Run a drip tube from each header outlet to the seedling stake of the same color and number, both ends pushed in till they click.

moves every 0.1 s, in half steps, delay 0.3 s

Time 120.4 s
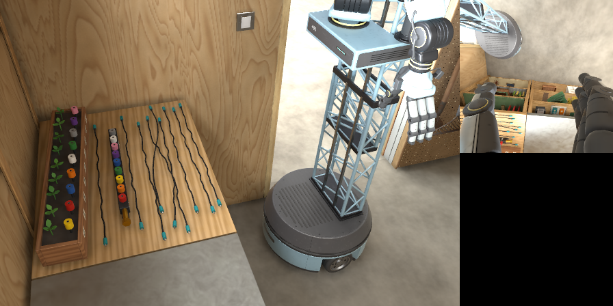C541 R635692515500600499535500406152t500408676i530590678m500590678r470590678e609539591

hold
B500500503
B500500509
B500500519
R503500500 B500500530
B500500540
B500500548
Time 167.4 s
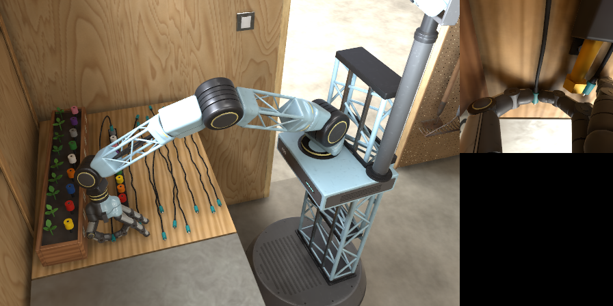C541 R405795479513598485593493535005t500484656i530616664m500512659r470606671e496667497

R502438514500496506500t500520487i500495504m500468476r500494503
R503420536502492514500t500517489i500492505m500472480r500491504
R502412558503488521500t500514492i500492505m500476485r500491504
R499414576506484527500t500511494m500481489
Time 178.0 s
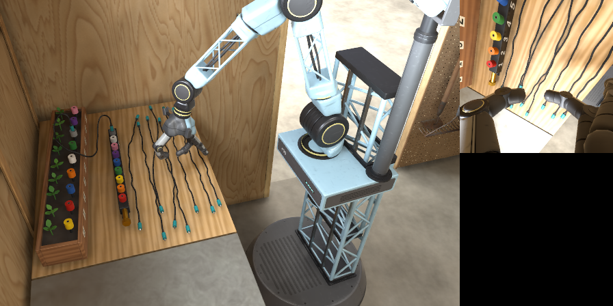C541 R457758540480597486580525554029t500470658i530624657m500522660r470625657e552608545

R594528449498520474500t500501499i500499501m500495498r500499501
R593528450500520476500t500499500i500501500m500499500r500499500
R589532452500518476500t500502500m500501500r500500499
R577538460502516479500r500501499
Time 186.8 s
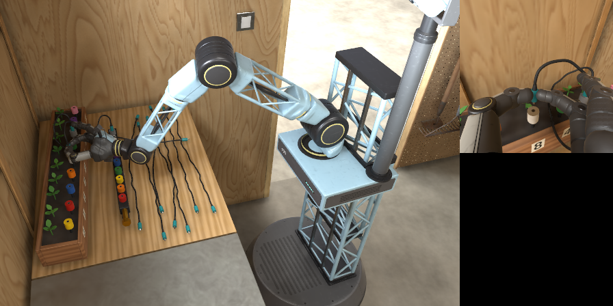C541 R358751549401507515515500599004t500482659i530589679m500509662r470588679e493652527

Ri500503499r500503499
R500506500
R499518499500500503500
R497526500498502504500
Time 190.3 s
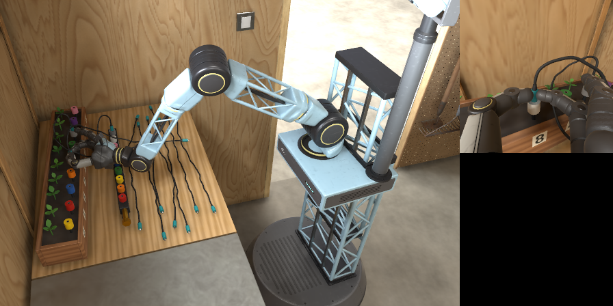C541 R357759549401505515515501599004t500482659i530594677m500509662r470595677e488658527

R499498501t500499500
Rt500499500m500501499
Rt500495500i500502499m500505499r500502499
Rt500492499i500516492m500511498r500515492
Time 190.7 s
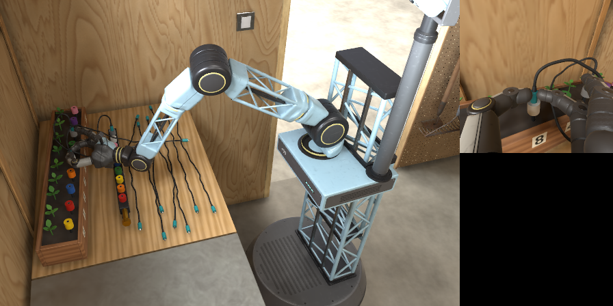C541 R357758549401505515515501599007t500480659i530594677m500511663r470594677e489658527

R500502500t500491499i500520489r500520489
Rt500497499i500522486m500505499r500520488
Rt500501500r500516488
Rt500504500i500512490r500511491
R507500499t500499500i500509491m500503499r500507494
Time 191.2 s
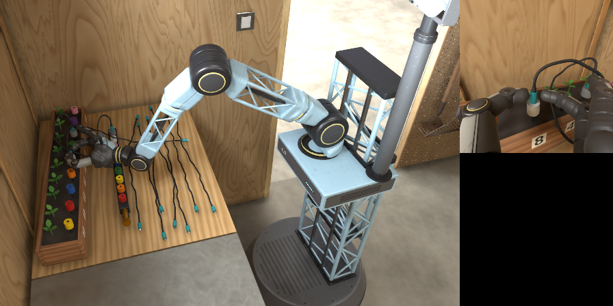C541 R357758549401505515516501599024t500473658i530610668m500521661r470610668e488658527

R520500498t500495500i500508492m500507499r500504497
R534486496499500496500t500491500i500509491m500510500e524470494
R546464494498500486500t500489502i500510490m500511500e550434501
R549440491496500474500t500488507m500511505e578406499
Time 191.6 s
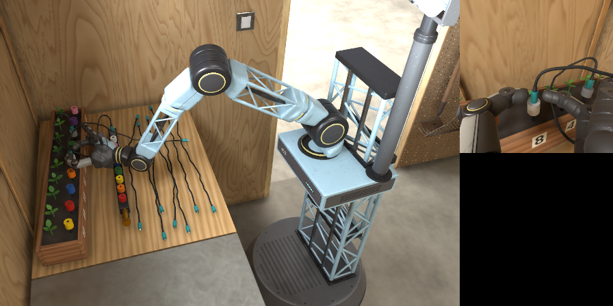C541 R358758549401505515515501599025t500474658i530622659m500522660r470623658e489657526

R544428492494500467500t500488512m500511511e598398489
R541424495495500462500t500488515i500505494m500511514e605402491
R540420496495500459500i500503495m500508511e604408508
R539430505499496460500t500496505e592422521
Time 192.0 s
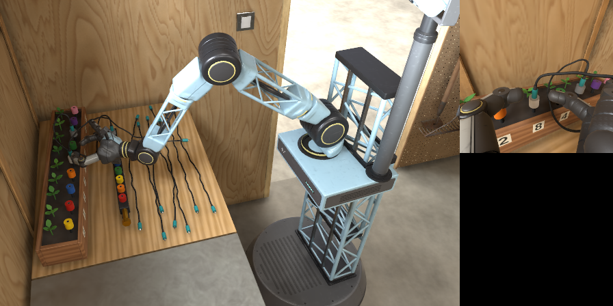C541 R367750548403517515515501599051t500462662i530627654m500536663r470624657e503641525

R536456513510492464500i500504495e568446524
R532484520518486467500i500505493e543466523
R527502524521484470500t500501499i500505493e524480524
R527514530523482471500i500506492e511486527
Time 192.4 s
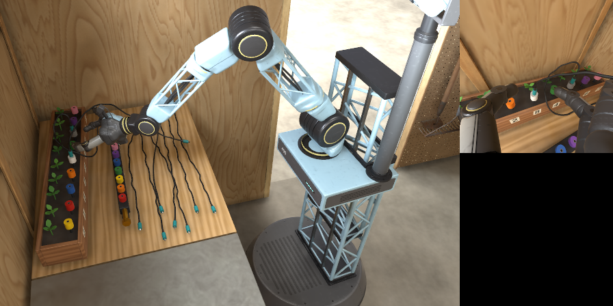C541 R375736548411543513513498599072t500451675i530626656m500546676r470624657e522625529

R525518531523482471500i500507490
R528518534523482471500i500508489
R532520533521480470500i500509488
R537518534520480471500i500509488
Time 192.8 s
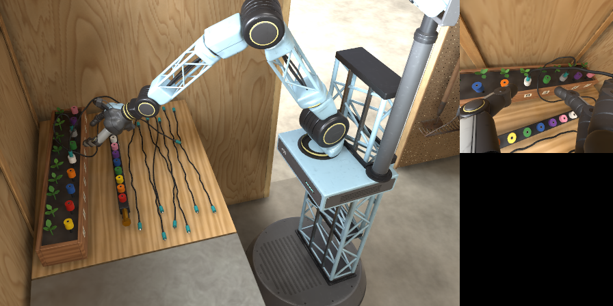C541 R382737553420559511499481598071t500452675i530625656m500546677r470624657e525621534

R539516540520480471500i500508488
R545518540521478473500i500508489
R550518543520478474500i500508489
R556518546518476475500t500503495i500498501m500496495
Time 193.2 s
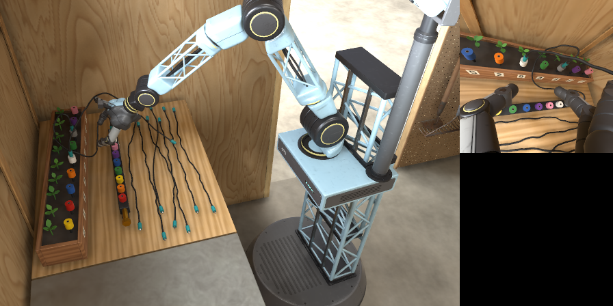C541 R389741560432573511480468593071t500452674i530629653m500546677r470624657e526619543

R560518548518474475500t500507490i500495505m500493490
R564520550518474475500t500509486m500491486
R566520548517474477500t500510488i500499501m500491489
R570518550515474475500t500508492m500491493
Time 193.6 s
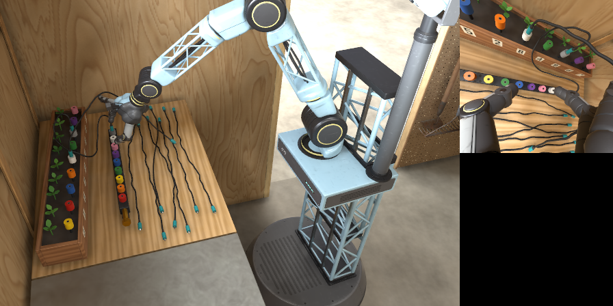C541 R400746569445583512458460582065t500454672i530627654m500543674r470624657e529617553

R571518551515472475500t500506496i500502498m500490497
R571518551515472478500m500490499
R573520553515470478500t500503501m500495500
R574522554514470477500t500505502m500495500
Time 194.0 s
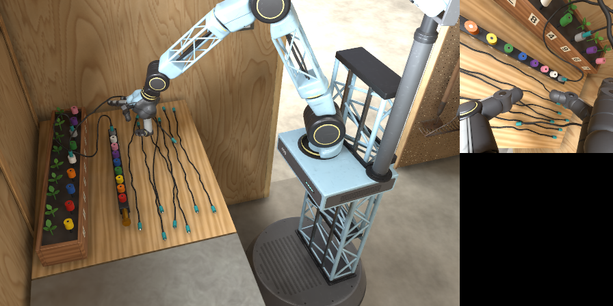C541 R414750580458590513436460566041t500466658i530622659m500531660r470624657e534615560

R574524554514470477500t500506501
R571524554512472478500
R567528550511470476500t500504500
R561530550511470476500t500503500
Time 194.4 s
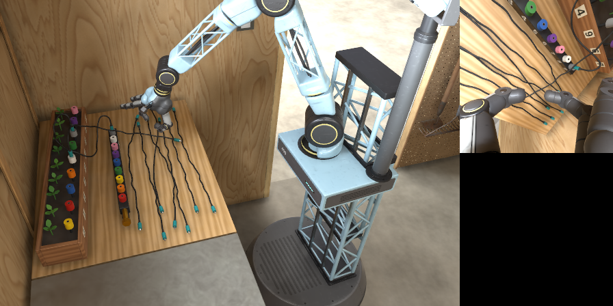C541 R428754590467593515420465548030t500470658i530622660m500524660r470624657e537613565

R556534546510470475500t500503498i500502498m500493497r500498502
R549536542508470476500t500500499i500503497m500500501r500501500e486510529
R545544540508470476500t500502499i500503497m500497499e477516532
R537550537508474479500t500501501i500505496m500503501
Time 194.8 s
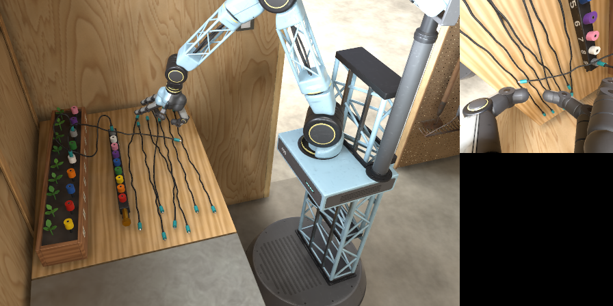C541 R444761602481597517405477523022t500475658i530622660m500521660r470624657e538613571

R524554524505480485500
R514548512502488490500i500503497
R508534506
R503518500
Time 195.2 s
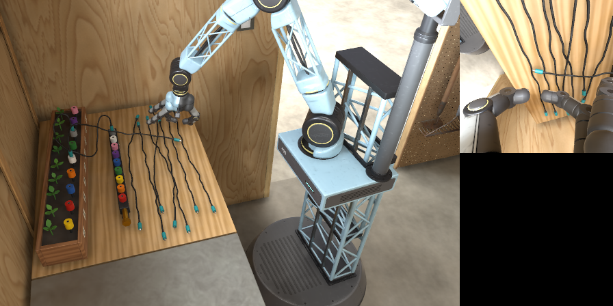C541 R453770610492598520400492502019t500477657i530623659m500519659r470624658e532617576

R501506499
R500502500
hold
hold
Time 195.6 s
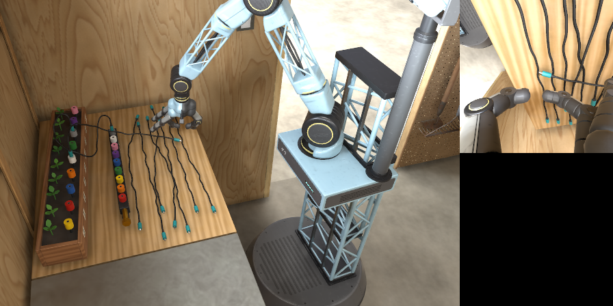C541 R455777611495598520400495498020t500477658i530624657m500521660r470624658e529619577

hold
hold
hold
hold
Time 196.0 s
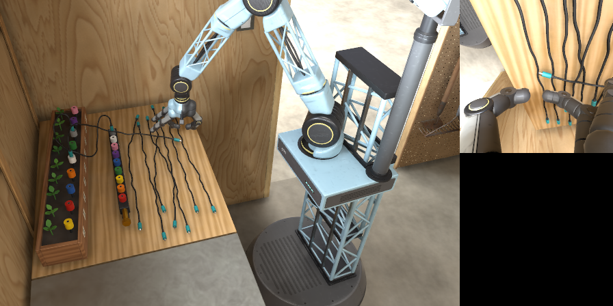C541 R455777611494598520400495499020t500477658i530625657m500521660r470624658e529619577

R479490500500502500500
R459482500500508500500
R456480499500520500500
R470486500499532501500
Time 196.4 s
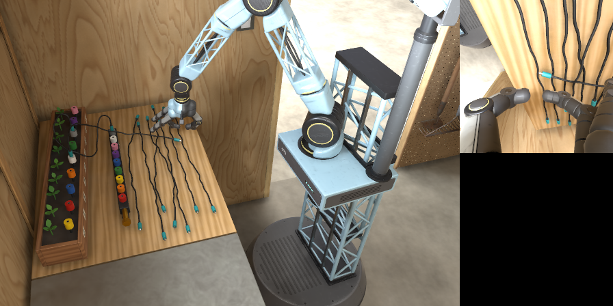C541 R454777611495598520400495499020t500477658i530624657m500521660r470624658e528619577

R483490502500538503500
R490494501500540503500
R494496500499540501500
R497498500499538501500
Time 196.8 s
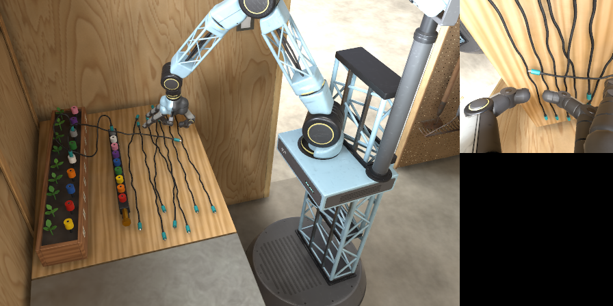C541 R447773611497598520401494512020t500477658i530625657m500521660r470624658e526621576

R499500501499538501500
R499500501497538500500
R501498501499540499500
R503500500500540500500
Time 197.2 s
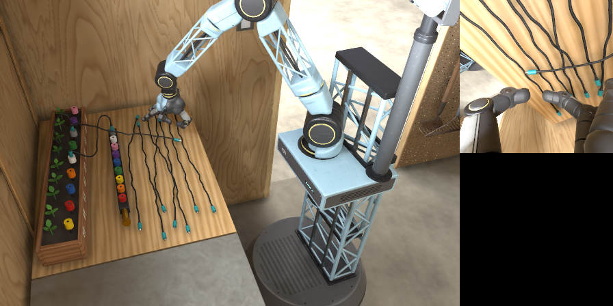C541 R446772612502598519410493543020t500477658i530625657m500521660r470624658e522623573

R501500499500538500500
R503502500500538500500
R503502503499540499500
R503502500499540499500
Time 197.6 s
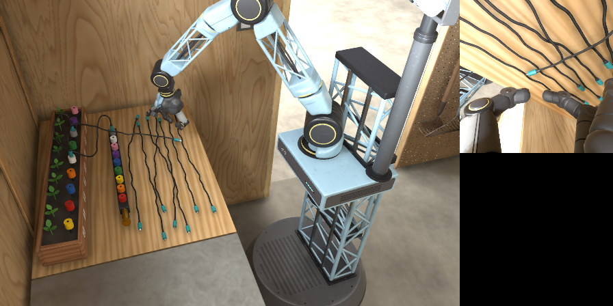C541 R446772612507598517427493568020t500477658i530625657m500521660r470624658e519624572

R503502500500538500500e491506502
R503502500500538500500
R503502500500540500500
R501504499499540499500
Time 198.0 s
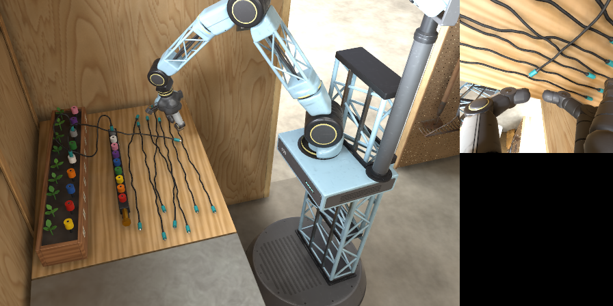C541 R447773612512598514449494586020t500477658i530625657m500521660r470624658e517626571

R501504499499538499500
R500506500500538497500
R500506500501538499500
R501508499500538497500
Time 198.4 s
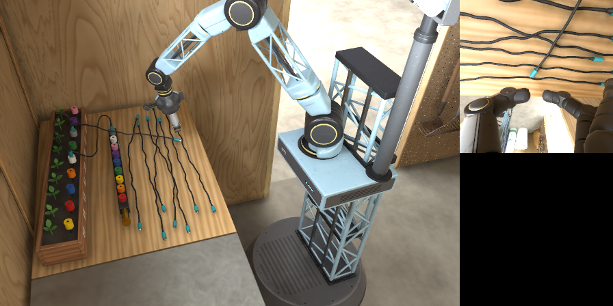C541 R447773612516598509476495597020t500477658i530625657m500521660r470624658e514627571

R501512499500538497500
R500518500500536497500
R500522500501526499500
R501520501500514500500
